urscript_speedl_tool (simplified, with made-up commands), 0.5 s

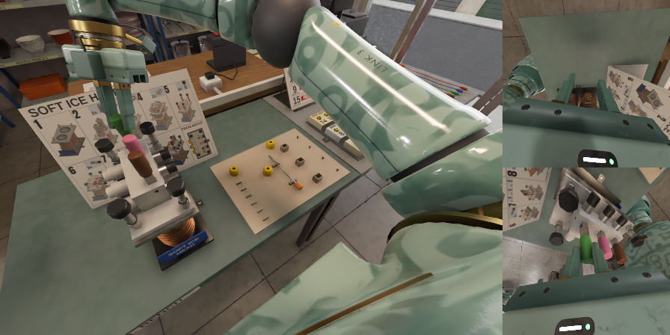R -246 223 300, -8 92 -37, 98 0 -20, 21. L -478 249 154, 1 100 0, -30 1 95, 41. Base. Camera 520, 0 76 65, 100 0 0

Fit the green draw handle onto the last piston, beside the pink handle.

right: speedl(in_tool([0.004, -0.001, 0.014, -0.01, -0.01, -0.01]), a=5)
right: rq_move(254)
left: speedl(in_tool([0.000, 0.000, 0.000, 0.00, 0.00, 0.00]), a=5)
left: rq_move(161)
set_base([0.000, 0.000, 0.000])
